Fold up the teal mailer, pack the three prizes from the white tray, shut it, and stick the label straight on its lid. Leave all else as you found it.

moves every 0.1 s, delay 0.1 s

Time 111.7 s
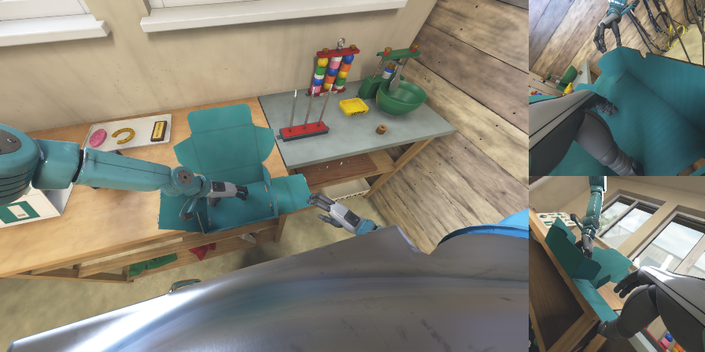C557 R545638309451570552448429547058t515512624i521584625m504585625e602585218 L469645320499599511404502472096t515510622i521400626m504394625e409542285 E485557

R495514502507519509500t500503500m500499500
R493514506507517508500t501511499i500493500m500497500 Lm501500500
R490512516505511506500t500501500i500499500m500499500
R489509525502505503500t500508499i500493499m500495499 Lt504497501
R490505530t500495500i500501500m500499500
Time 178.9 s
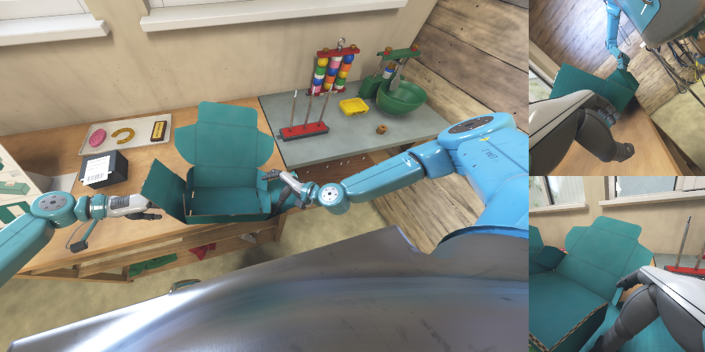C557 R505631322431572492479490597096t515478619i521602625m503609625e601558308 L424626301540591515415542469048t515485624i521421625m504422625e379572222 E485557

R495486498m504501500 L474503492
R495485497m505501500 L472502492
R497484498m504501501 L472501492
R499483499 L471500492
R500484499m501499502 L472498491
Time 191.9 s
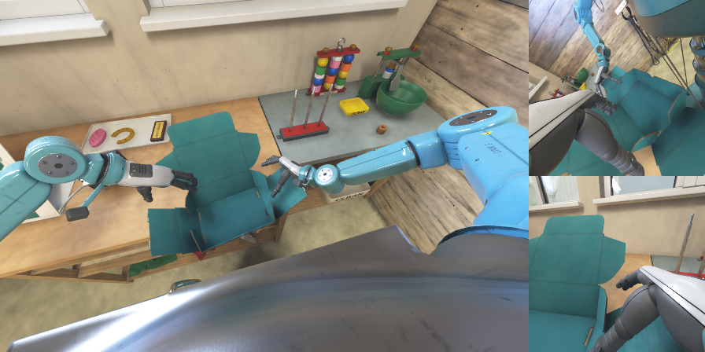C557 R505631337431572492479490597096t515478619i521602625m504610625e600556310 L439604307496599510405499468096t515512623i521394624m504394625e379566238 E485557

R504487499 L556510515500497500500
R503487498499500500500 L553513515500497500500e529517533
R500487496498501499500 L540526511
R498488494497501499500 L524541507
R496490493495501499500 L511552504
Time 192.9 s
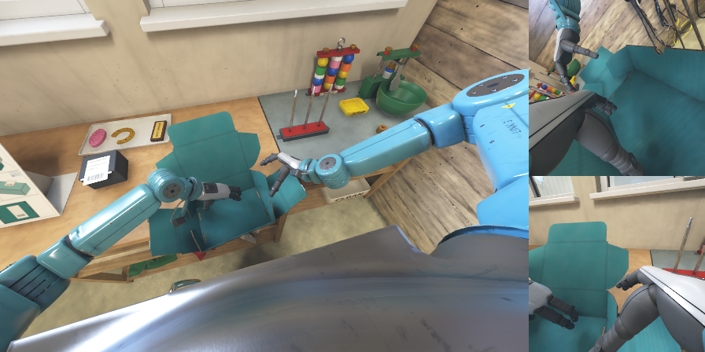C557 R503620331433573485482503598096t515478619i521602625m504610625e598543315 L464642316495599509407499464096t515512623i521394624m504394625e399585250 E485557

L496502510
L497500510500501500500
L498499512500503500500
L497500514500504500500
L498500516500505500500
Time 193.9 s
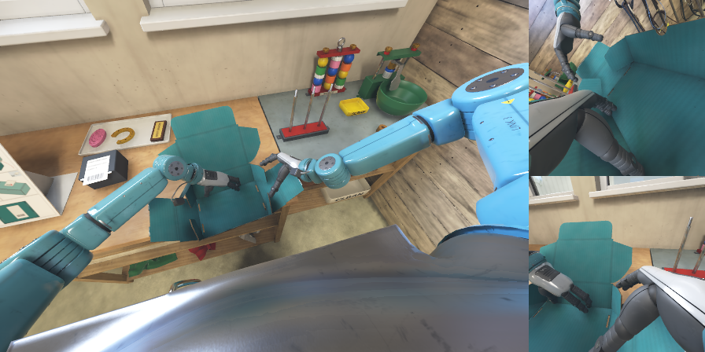C557 R503620331433573485482504598096t515478619i521602625m504610625e597542316 L461643330497600509403499474096t515512623i521394624m505394625e406583260 E485557

L500500506501501500500
hold
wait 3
Ri500501500
Rt500496498i500509496m500507496
Rt502489492i500518491m500515490
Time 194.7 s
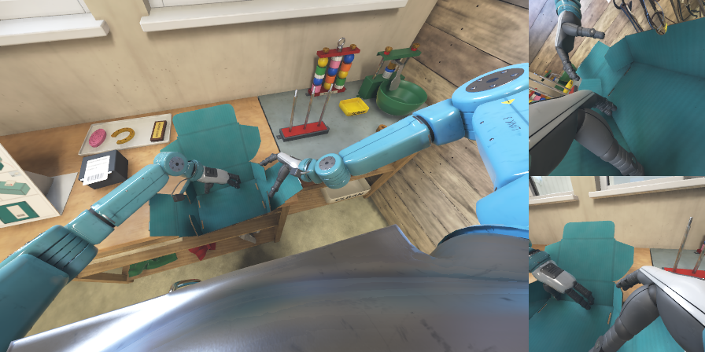C557 R503620331433573485482504598096t515478619i521603625m504610625e597542316 L461643332497599510403500476096t515512623i521394624m504393625e407582262 E485557

Rt502487490i500524485m500517488
Rt503490490i500520486m500511491
Rt498495494i500512490m500505494
Rt498498497i500504495m500504495
Rt498500498i500503496
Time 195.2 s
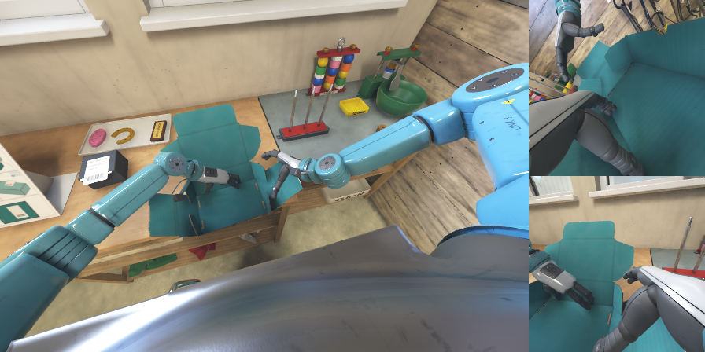C557 R503620331433573485482504598096t517464607i521627610m504627612e597542316 L461643332497599510403500476096t515512623i521394624m504393625e407582262 E485557

hold
hold
hold
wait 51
R499503502499498500500 L500498486499496500500
R498505504499496500500 L500496472499493500500
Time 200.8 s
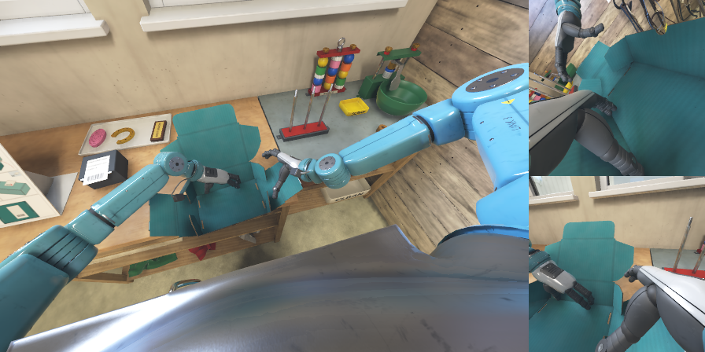C557 R503620331433573485482504598096t516464606i521629607m504630609e597542316 L461643332497599510403499476096t515512623i521394624m504393625e407582262 E485557

R497506504500494500500 L500497465500491500500
R497507503500494500500 L501501468500491500500
R496512502 L501510480500494500500
R494517500 L501516493
R491515497 L500513500
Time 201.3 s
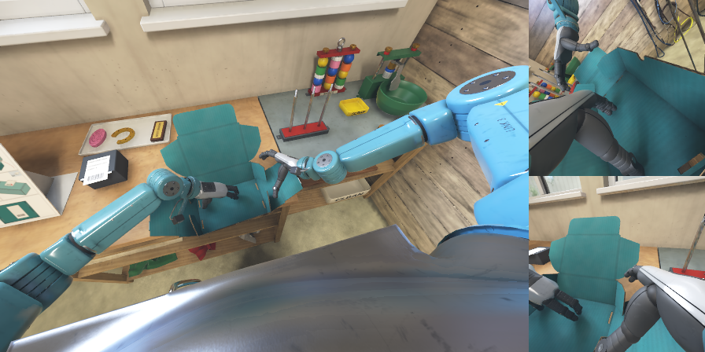C557 R502624332435573479474504596096t516464606i521629607m504630609e595544316 L461644318495599509407499463096t515512623i521394624m504393625e400585250 E485557

R489509496
R487504496 L498511499
R487502497 Lm499498501
R488502495
R491504494501499500500 Lm499497501
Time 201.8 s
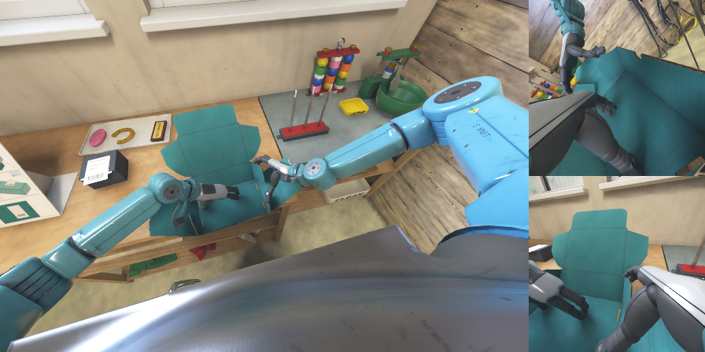C557 R496628330435573479474504597096t516464606i521629607m504630609e590548319 L462645319498599511407502463096t515513623i521394624m504395624e400586249 E485557

R497504491
R502502489500499500500m501500500
R504501487 Lm499496502
R504502488 Li500499500
R504502489498500499500 Lt501498501
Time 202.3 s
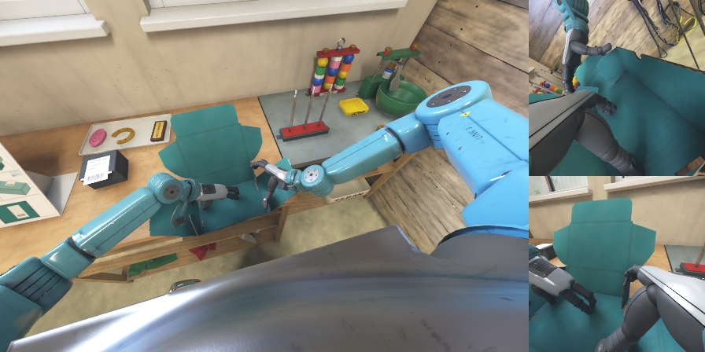C557 R495629325435573479473503596096t516464606i522630606m504631608e589550319 L462645319498599511407502463096t515513623i521394624m504395625e400586249 E485557

R504502490 Lm499495501
R504502490498500500500
R503503490497500500500i498499501
R502502494 Lm499495500
R501502499498499499500m501498501 Lm499494500
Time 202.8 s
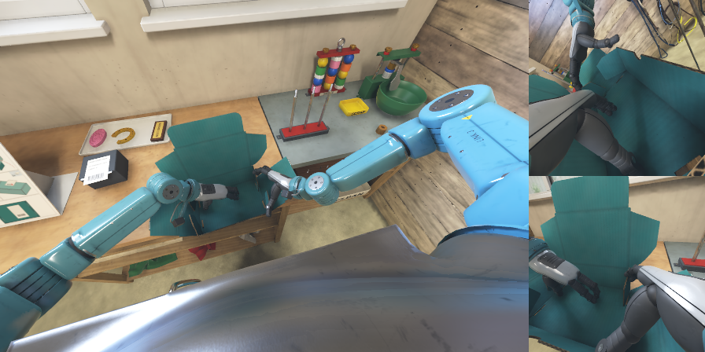C557 R497630319435573478474506596096t516464606i522630607m504631608e591551317 L462644319498599512407503463096t515512623i521395624m504395626e399586249 E485557

Lt501499500
Ri498499501
R500501501499500500500
Lm499494500
Ri497499501 Lt501499500
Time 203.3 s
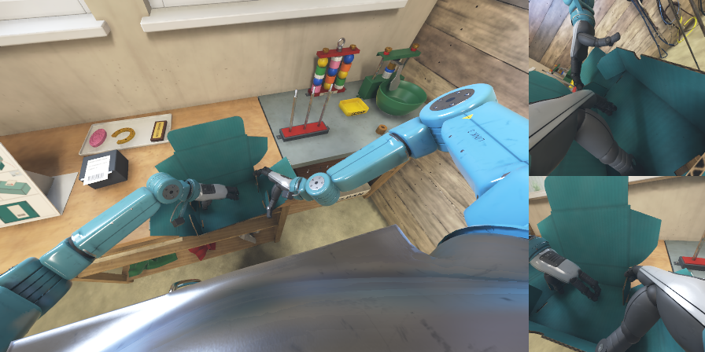C557 R497630318436573477473507596096t516464606i522630607m504630608e591551318 L462644319498599512407503463096t515512623i521395624m504394626e399586249 E485557

Lm499493499
hold
Ri497499500 Lm499494499
Lt501498500
R499502501i497499500 Lm500499501
Lt501496500m500501501
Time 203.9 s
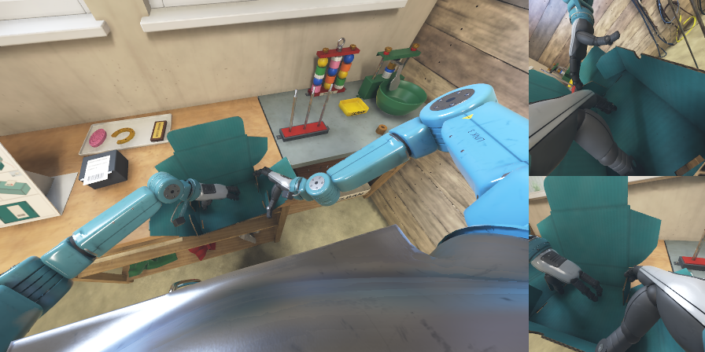C557 R497630318436573477473507596096t516464606i522630607m504630608e591551317 L462645319497599511407501463096t515513622i521394624m503388624e400586250 E485557

Lt501495501m500502501
Lt501494502m500503502
Lt501494502m501505502
Lm501506502
Rm501500500 Lm501506502
Ri496499500 Lt501494501m501507502
Lm501508502
Lm501509502
Lm501510502
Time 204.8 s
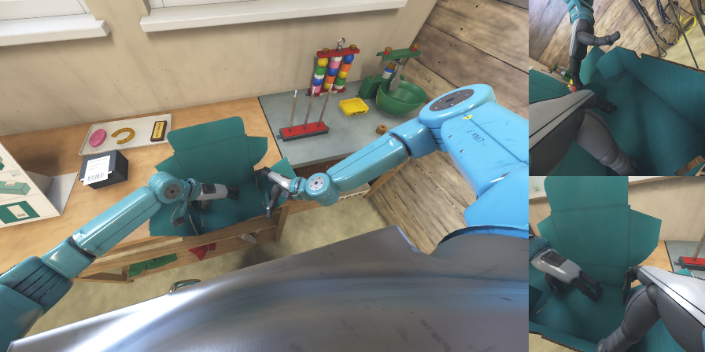C557 R497630318436573477473506596096t516464606i521630607m504630608e591551317 L462645319497599511407501463096t516512622i521395624m503389624e400586250 E485557

Lm501511502
Lm502512502
hold
Lt500495501i501498499m502513502
hold
Rm501501500 Lm502513502
Lm501512503
Li500496498
